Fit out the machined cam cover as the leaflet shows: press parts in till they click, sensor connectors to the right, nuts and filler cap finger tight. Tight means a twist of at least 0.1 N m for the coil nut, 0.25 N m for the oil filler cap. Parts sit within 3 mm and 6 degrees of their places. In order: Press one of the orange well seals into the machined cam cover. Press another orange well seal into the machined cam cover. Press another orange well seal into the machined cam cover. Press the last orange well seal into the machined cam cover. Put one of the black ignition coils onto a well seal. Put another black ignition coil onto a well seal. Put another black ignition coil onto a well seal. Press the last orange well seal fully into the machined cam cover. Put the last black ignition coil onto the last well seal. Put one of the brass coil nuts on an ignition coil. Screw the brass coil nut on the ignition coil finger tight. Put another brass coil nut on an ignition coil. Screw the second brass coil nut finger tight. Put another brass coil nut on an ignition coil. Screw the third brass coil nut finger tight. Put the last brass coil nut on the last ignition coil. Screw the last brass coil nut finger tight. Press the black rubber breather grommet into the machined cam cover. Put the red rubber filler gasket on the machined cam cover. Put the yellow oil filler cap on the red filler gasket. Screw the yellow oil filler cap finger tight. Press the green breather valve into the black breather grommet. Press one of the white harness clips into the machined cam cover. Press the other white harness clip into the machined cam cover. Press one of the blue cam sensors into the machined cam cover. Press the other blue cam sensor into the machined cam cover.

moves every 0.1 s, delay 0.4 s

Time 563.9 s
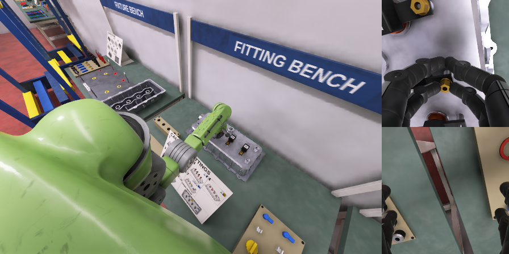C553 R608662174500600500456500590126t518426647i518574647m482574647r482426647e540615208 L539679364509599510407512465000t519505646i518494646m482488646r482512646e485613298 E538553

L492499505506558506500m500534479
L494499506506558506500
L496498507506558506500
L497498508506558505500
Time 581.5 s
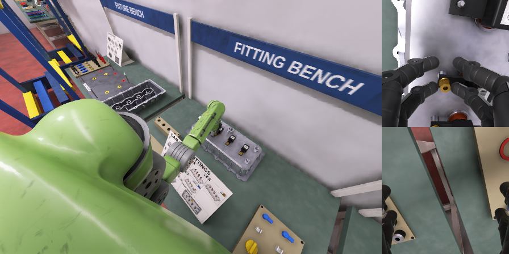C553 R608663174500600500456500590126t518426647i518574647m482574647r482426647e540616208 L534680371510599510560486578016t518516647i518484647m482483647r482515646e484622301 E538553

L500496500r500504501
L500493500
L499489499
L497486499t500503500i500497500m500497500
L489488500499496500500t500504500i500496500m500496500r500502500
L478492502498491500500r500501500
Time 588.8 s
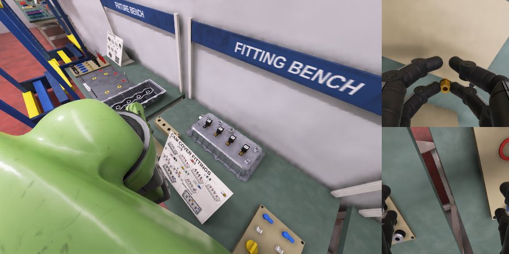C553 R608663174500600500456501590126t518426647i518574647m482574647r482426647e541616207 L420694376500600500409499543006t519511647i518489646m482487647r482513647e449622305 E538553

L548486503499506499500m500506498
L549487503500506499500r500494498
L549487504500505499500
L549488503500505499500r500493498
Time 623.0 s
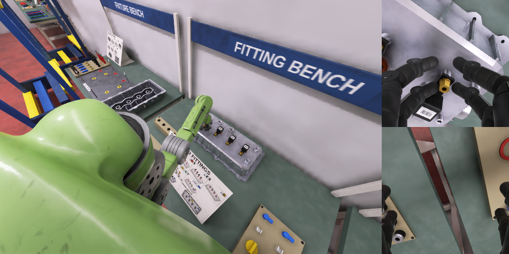C553 R608663174500600500456500590126t518426647i518574647m482574647r482426647e540615208 L520681381509599509401508513016t518516647i518484646m482483646r482516647e480616306 E538553

L501499501499489498500t500495500i500504500r500495500
Lt500495500i500505500m500504500r500498500
Lt500495500i500505500m500499500r500500499
Lt500495500i500505500r500500499
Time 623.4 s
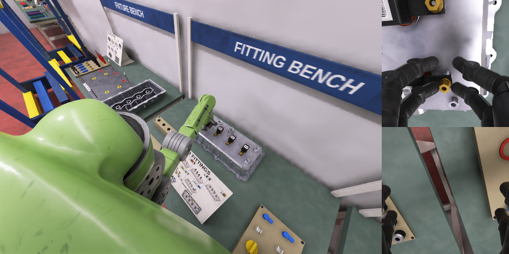C553 R608663174500600500456500590126t518426647i518574647m482574647r482426647e540615208 L523680382509599509424513437014t519514647i518485646m482485646r482515647e482612308 E538553

Lt500495500i500505500
L499500499i500505500
L498500499500504500500t500494497i500508496m500509497r500491497
L496500497502525503500t500486492i500520489m500521491r500479491
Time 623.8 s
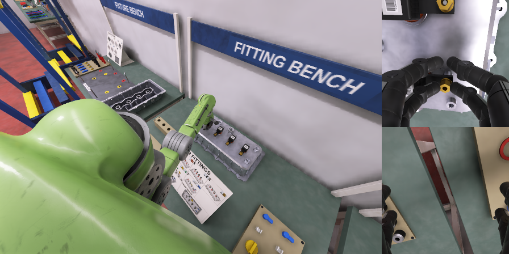C553 R608663174500600500456500590126t518426647i518574647m482574647r482426647e540615208 L523680382510599509426514434001t519508647i518490647m482486647r482514647e482611308 E538553

L493501496505547505500t500478486i500530479m500532482r500468482
L491500497506556505500t500477485i500533477m500535479r500467479
L490500498506558506500
L491500500506558506500i500532478
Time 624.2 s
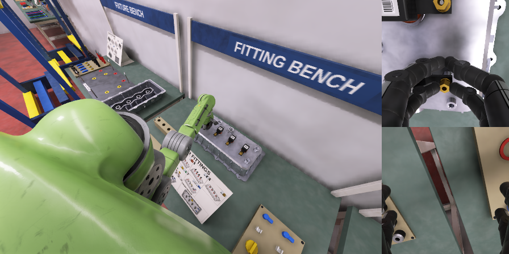C553 R608663174500600500456500590126t518426647i518574647m482574647r482426647e540615208 L523680382510599509421513440000t519505647i518493647m482487646r482512646e482612308 E538553

L491499502506558506500
L492499504506558506500
L493499505506558506500m500533480r500467480
L495499506506558506500
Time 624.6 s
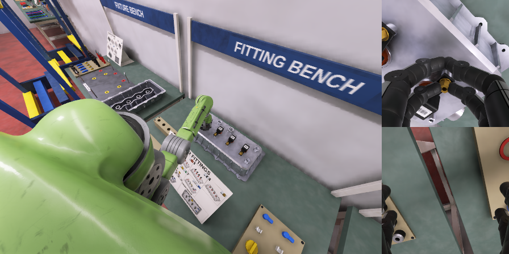C553 R608663174500600500456500590126t518426647i518574647m482574647r482426647e540615208 L519681381510599509402507520000t519503646i518494646m482488646r482511645e480615306 E538553

L496498507506558506500
L498498508506558506500
L500498508506558506500r500466479
L502498507506559505500
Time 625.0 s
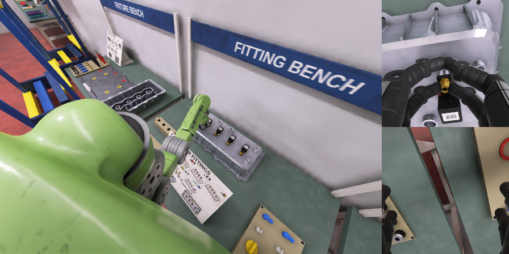C553 R608663174500600500456500590126t518426647i518574647m482574647r482426647e540615207 L516681384510599510454496589000t519503646i518494646m482489645r482511646e479618307 E538553

L503498506506554505500i500532479
L503498503504533503500t500486491i500523486m500523488r500474486
L501499500502512501500t500501498i500505496m500508497r500490495
Lt500511501i500491501m500496502r500502500
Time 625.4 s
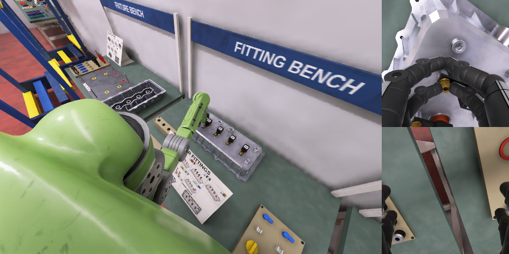C553 R608663174500600500456500590126t518426647i518574647m482574647r482426647e540615207 L516680387509599509541488591000t519503646i518494646m482490645r482512646e480620310 E538553

Lt500511501i500489501m500494502r500504500
Lm500493502
Li500495501r500503500
Lm500499500
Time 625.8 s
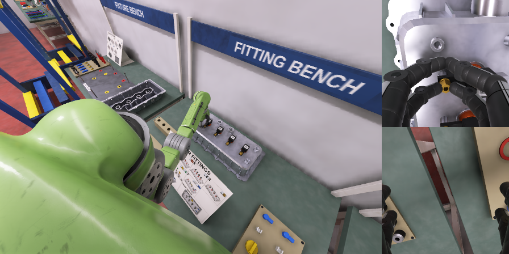C553 R608663174500600500456500590126t518426647i518574647m482574647r482426647e540615207 L517680389510599510574486566000t519506645i518494645m482489645r482513647e481621312 E538553

L499499499500495499500r500503500
L497500497497475497500
L496501494495453495500
L496501491494444495500
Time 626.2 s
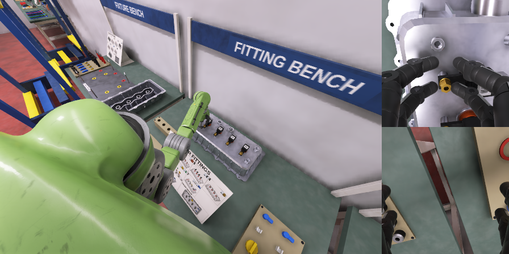C553 R608663174500600500456500590126t518426647i518574647m482574647r482426647e540615208 L517680389510599510574486566016t518516646i518484646m482483647r482515646e481621312 E538553

L498501490494442495500
L500500491494442495500r500500501
L501500491494442494500r500499500
L504500491494442494500
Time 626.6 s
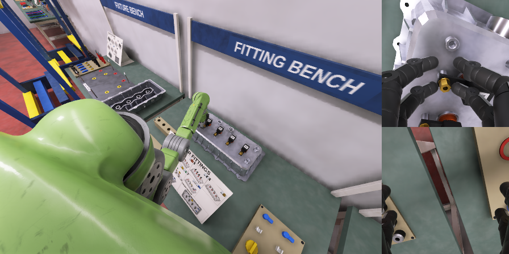C553 R608663174500600500456500590126t518426647i518574647m482574647r482426647e540615208 L516680387510599510534487593016t518516646i518484647m482483647r482517646e480621310 E538553

L505500492494442494500
L506499494494442494500r500499500
L507498496494442494500
L508499498494442494500
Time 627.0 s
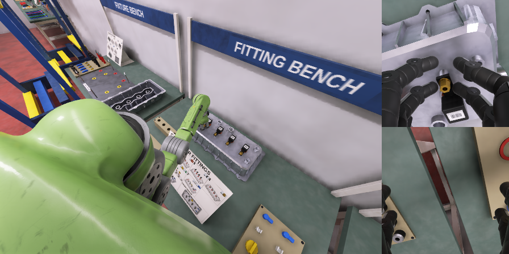C553 R608663174500600500456500590126t518426647i518574647m482574647r482426647e540615208 L516681383510599510448496585016t518516646i518484647m482483647r482517647e479619307 E538553

L509499499494443494500
L508498502494442494500
L506498503495446495500t500498500i500503500m500503500r500497500
L504499502497467497500t500495500i500505500m500504500r500495500
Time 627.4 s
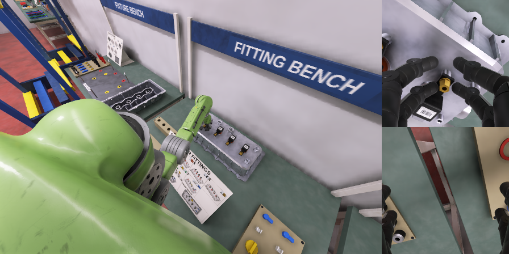C553 R608663174500600500456500590126t518426647i518574647m482574647r482426647e540615208 L520680381510599510401508513016t519516646i518484647m482483647r482516647e480616306 E538553

L501499501499489498500i500505500m500499500r500495500
Lt500495500i500505500r500495500
L499500499500500500500t500495500i500505500m500498500r500500499
Lt500495500i500505500r500501499
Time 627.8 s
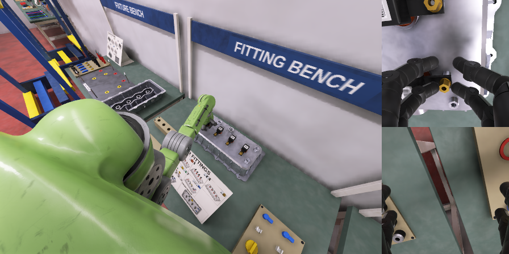C553 R608663174500600500456500590126t518426647i518574647m482574647r482426647e540615208 L523680382509599510423513437014t518515646i518485647m482485647r482515647e482611308 E538553

Lt500495500i500505500
Lt500499499i500504498m500503499r500495499
L499500499500504500500t500492495i500514492m500514494r500484494
L496500498502522502500t500483490i500526484m500526487r500472486e498506498
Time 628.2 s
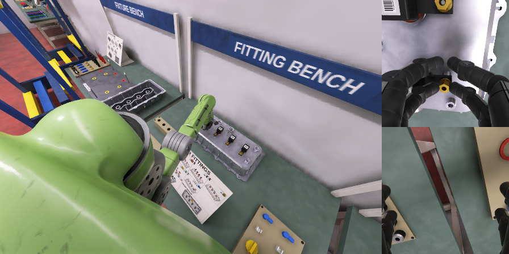C553 R608663174500600500456500590126t518426647i518574647m482574647r482426647e540615208 L523680382510599510426514434001t519508646i518491647m482485646r482513647e482611308 E538553

Re500501500 L493500496504542504500t500477486i500532478m500534480r500465479e497511496
L492500497505552505500r500466479
L491500498505553505500
L492500500505553505500t500479487
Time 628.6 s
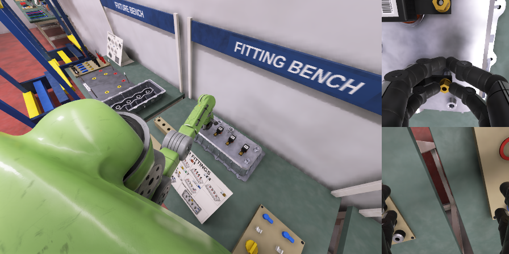C553 R608663174500600500456500590126t518426647i518574647m482574647r482426647e540615208 L523680382510599509422514439000t519506645i518495645m482487646r482511646e482611308 E538553

L492499501506553506500
L492499502506553505500m500532481
L493499504505553505500
L495499505506553506500
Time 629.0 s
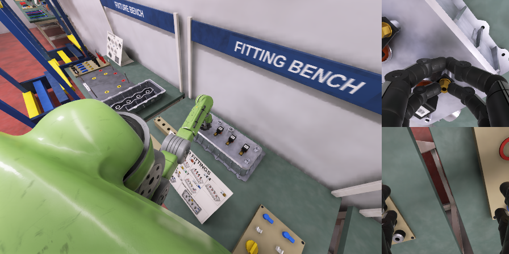C553 R608662174500600500456500590126t518426647i518574647m482574647r482426647e540615207 L520680381510599509401509512000t519505645i518495645m482488645r482510646e480615306 E538553

L496498505506553505500
L497498506505553505500
L498498507506551505500
L499498505505540504500
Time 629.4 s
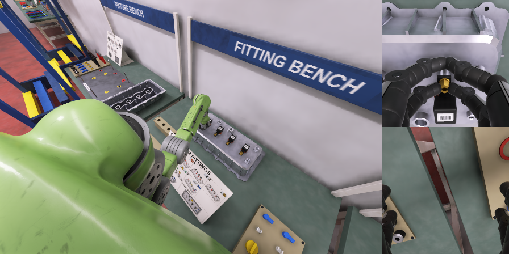C553 R608662174500600500456500590126t518426647i518574647m482574647r482426647e540615207 L517680383510599509441498580000t519505645i518495645m482488645r482511646e479618306 E538553

L500498503503526503500
L500498501502516502500r500465478
L500499500502511501500
L500499500501508500500
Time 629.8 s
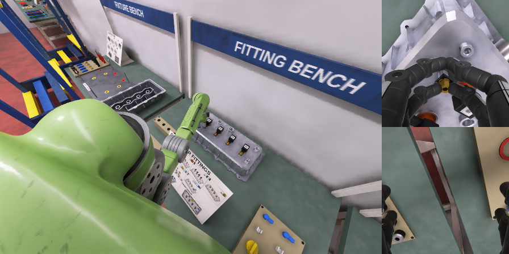C553 R608662174500600500456500590126t518426647i518574647m482574647r482426647e540615207 L516680386510599510513489598000t519505645i518495645m482489645r482511646e480620309 E538553

L500498499501505500500
hold
L499499499500501500500
hold
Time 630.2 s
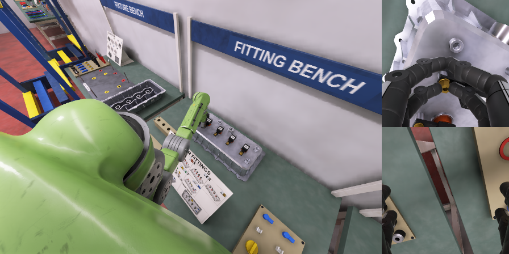C553 R608662174500600500456500590126t518426647i518574647m482574647r482426647e540615207 L516680387509599510536487592000t519505645i518495645m482489644r482512647e480620310 E538553

hold
L500499500501506500500
L500499500501510500500
L500498500501509500500
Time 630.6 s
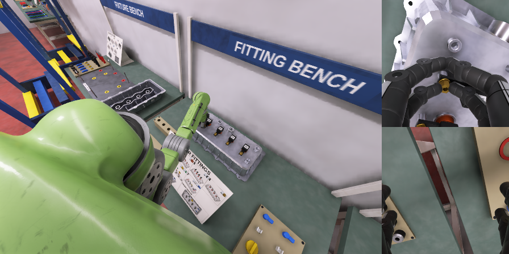C553 R608662174500600500456500590126t518426647i518574647m482574647r482426647e540615207 L516680387509599510539487591000t519505645i518495645m482489644r482512647e480620310 E538553

L500499500501506501500
hold
hold
hold
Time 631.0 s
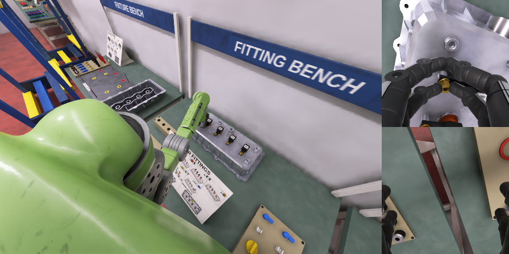C553 R608662174500600500456500590126t518426647i518574647m482574647r482426647e540615207 L516680388510599510547487587000t519505645i518495645m482489644r482512647e480621310 E538553

Lt500482489i500527482m500528484r500468480
Lt500493495i500513492m500516493r500481490
Lt500506500i500495500m500501500r500498498
Lt500511502i500488502m500495502r500504500
Lt500509502m500495502r500504500
Lm500495502
Lm500498501r500503500
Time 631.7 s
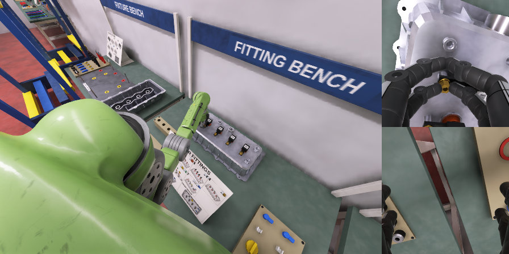C553 R608662174500600500456500590126t518426647i518574647m482574647r482426647e540615207 L516680388510599510550486586000t519506645i518495645m482489645r482512647e480621311 E538553

Li500499500
Lm500501500r500503500
L500499499
Lr500503501
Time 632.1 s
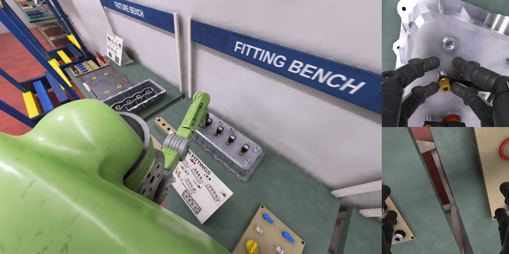C553 R608662174500600500456500590126t518426647i518574647m482574647r482426647e540615208 L516680388510599510550486585015t518516646i518485646m482484647r482515647e480621311 E538553

Lr500503501
hold
L500498500
L499495500r500503501
L499491499
L499487499r500500501
L494486498499498500500r500498500
L485488497499494500500
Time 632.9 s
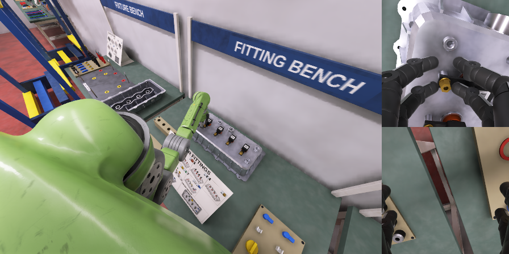C553 R608662174500600500456500590126t518426647i518574647m482574647r482426647e540615208 L517679388510599510550486585016t518516647i518484647m482484647r482516646e480621311 E538553

L472491495498489500500
L460490493497483499500
L452489492497480499500
L450489491497479500500
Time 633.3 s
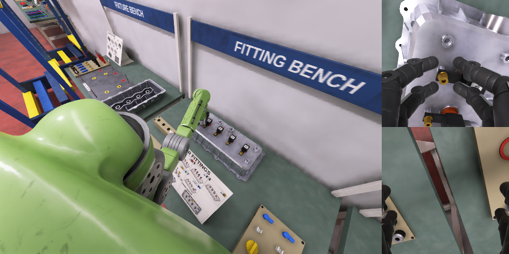C553 R608662174500600500456500590126t518426647i518574647m482574647r482426647e540615207 L515674388509599510549487586016t518516647i518484647m482484647r482518647e480619310 E538553

L449490490496478500500
L449491490496478500500
L450491488497478500500
L450491485497478500500
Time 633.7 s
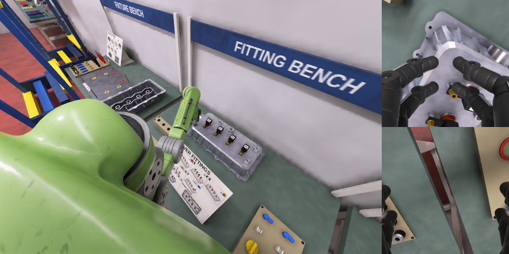C553 R608662174500600500456500590126t518426647i518574647m482574647r482426647e540615207 L499670386509599509528489595016t518516647i518484647m482484647r482517647e473618306 E538553

L451492482497478500500
L452494479497477501500
L453494475497477501500
Re500499500 L455495472497478500500e491503482
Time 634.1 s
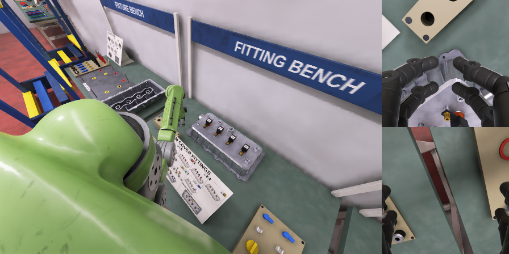C553 R608662174500600500456500590126t518426647i518574647m482574647r482426647e540615207 L478666382507600507494493600016t518516647i518484647m482484647r482517647e466617301 E538553

L457496470497478500500e493508483
L457498469497477501500e494506483
L457499468497477501500e495503484
Re500499500 L458499468498478501500e496505486
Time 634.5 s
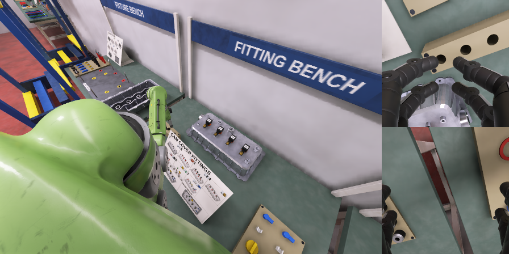C553 R608662174500600500456500590126t518426647i518574647m482574647r482426647e541615208 L456663373505600505461497592016t518516647i518484647m482484647r482517647e461615294 E538553

L460500466498478501500e498504485
L465501462497477501500e501502482
L471501457497477501500e505504480
L478501454498478502500e509504477
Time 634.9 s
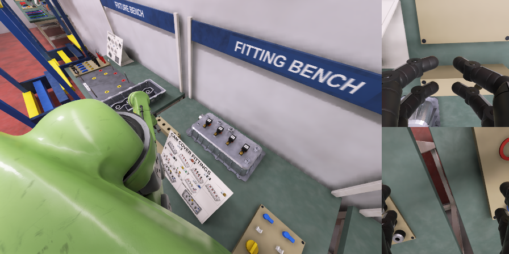C553 R608662175500600500456500590126t518426647i518574647m482574647r482426647e541615208 L437662360504600504432500574016t518516647i518484647m482484647r482517647e458617287 E538553

L487501459498481502500e512501478
L494501469498486501500e510499484
L497501480498492501500e507499490
L499501492e503500496
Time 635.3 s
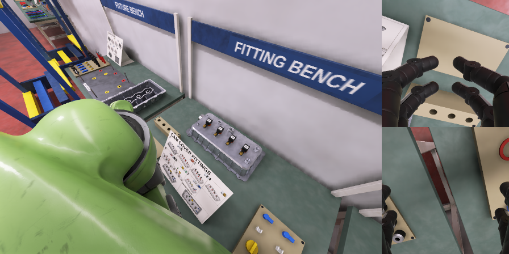C553 R608663174500600500456500590126t518426647i518574647m482574647r482426647e541615208 L422662344502600502411501546016t518516647i518484647m482484647r482517647e458619279 E538553

L500501499499499500500e500500500
hold
hold
hold
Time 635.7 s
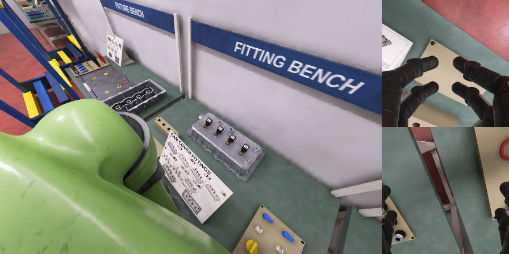C553 R608663175500600500456500590126t518426647i518574647m482574647r482426647e540615208 L417662330500600501403500526016t518516647i518484647m482484647r482517647e462620271 E538553

hold
hold
hold
hold
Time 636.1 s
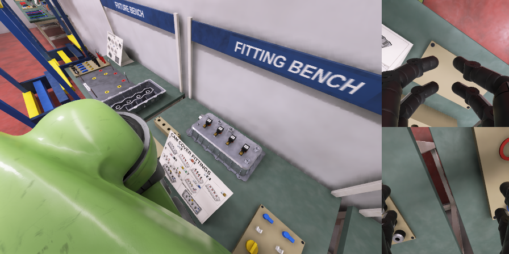C553 R608663174500600500456500590126t518426647i518574647m482574647r482426647e541615208 L418663330500600500403500525016t518516647i518484647m482484647r482517647e463620271 E538553

hold
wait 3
R501501491500492500500t500505500i500495500m500495500r500505500e506506497 Le500499500
R503503481500483500500t500511500i500489500m500489500r500511500
R506506471500475500500t500511500i500489500m500489500r500511500
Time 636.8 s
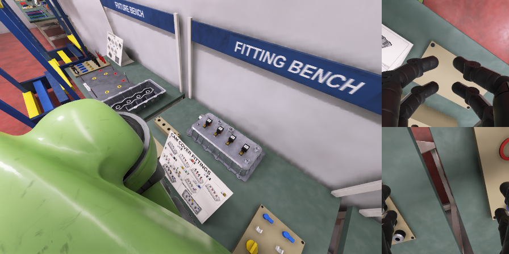C553 R608663175500600500456500590126t518426647i518574647m482574647r482426647e541615208 L418663330500600500403500525016t518516647i518484647m482484647r482517647e463620271 E538553

R508508464500468500500t500509499i500489499m500489499r500511499
R508511460500464500500t500507500i500489500m500489500r500511500
R508513458499462500500t500505500i500489500m500489500r500511500
R507515460499463500500t500506500i500488500m500488500r500512500
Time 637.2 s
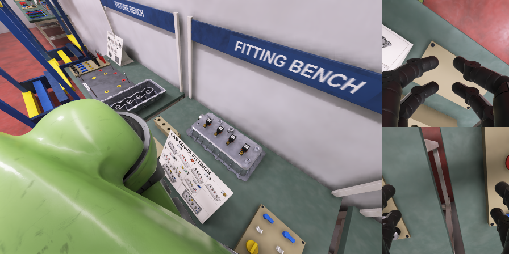C553 R609663169500600500441500581115t518434647i518565647m482565647r482435647e543616206 L418662330500600500403500525016t518516647i518484647m482484647r482517647e463619271 E538553

R507515463499466499500t500507500i500489498m500489498r500511498
R505512471499474499500t500508500i500496500m500496500r500504500 L499500500
R503508480499482499500t500508500i500496498m500496498r500504498
R501504490499491499500t500509497i500497498m500497498
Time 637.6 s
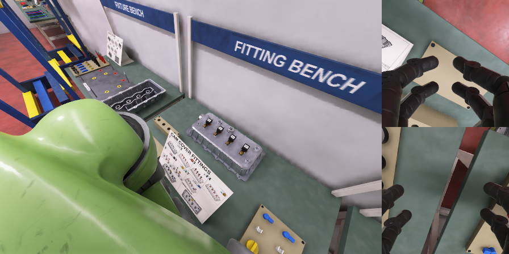C553 R612668152499600501407499538093t518443647i518552647m482552647r482448647e552614199 L417662330500600500403500525016t518516647i518484647m482484647r482517647e462619271 E538553

Rt500499500i500492498m500492498r500508498
Rt500508500i500481496m500481496r500519496
Rt500502499i500501500m500501500r500499500
Rr500494500
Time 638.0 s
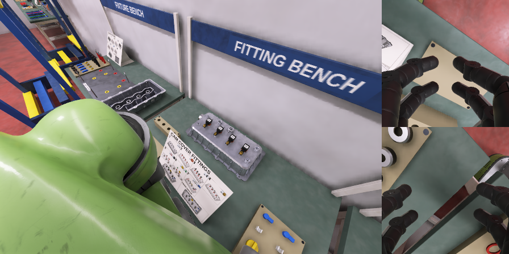C553 R614673141499600501400499503075t518453647i518544645m482544645r482456645e558614192 L417662330500600500403500525016t518516647i518484647m482484647r482517647e462619271 E538553

Rt500499498r500490501
R500500501
R500500502
hold
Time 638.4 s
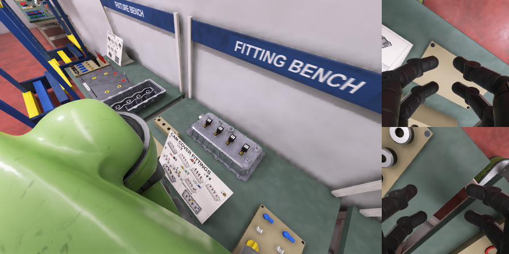C553 R614673140500600500400500503060t518459645i518535643m482535643r482465644e558614192 L417662330500600500403500525016t518516647i518484647m482484647r482517647e463619271 E538553

hold
hold
B500502500
B501509500
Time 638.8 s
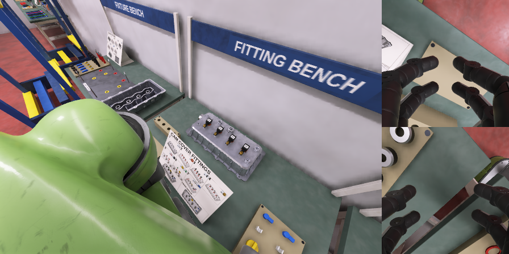C553 R614673141500600500400500503068t518458644i518542644m482542644r482458644e558614192 L417662330500600500403500525016t518516647i518484647m482484647r482517647e462619271 E538553

B502518500
B503526500
B505534500
B506542501
B506549501
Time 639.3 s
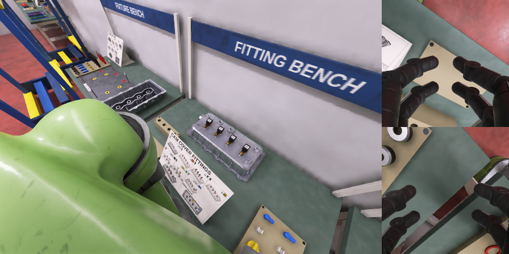C552 R614674141500600500400500503068t518458644i518542644m482542644r482458644e557614193 L417661330499600500403499525016t518516647i518484647m482484647r482517647e462619272 E538553

B507554500
B507558500
B507560500
B508563500
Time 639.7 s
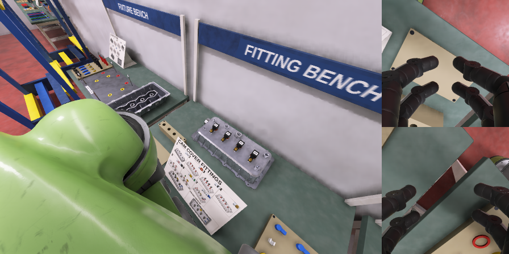C553 R614673141500600500400500503068t518458644i518542644m482542644r482458644e558614191 L417662330500600500403500525016t518516647i518484647m482484647r482517647e463619270 E538553

B509563500
B508562501
B507559501
B507556500
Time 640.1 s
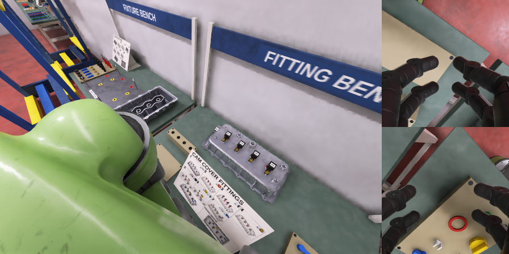C553 R614673141500600500400500503068t518458644i518542644m482542644r482458644e560614190 L417662330500600500403500525016t518516647i518484647m482484647r482517647e465619269 E538553

B507551500
B506545500
B505538500
B504530500
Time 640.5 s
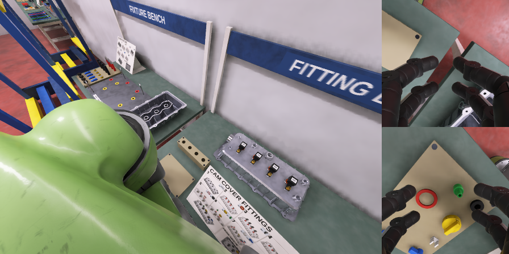C553 R615673140500600500400500503068t518458644i518542644m482542644r482458644e560614189 L418662329500600500403500525016t518516647i518484647m482484647r482517647e465619268 E538553

B502521500
B501513500
hold
hold
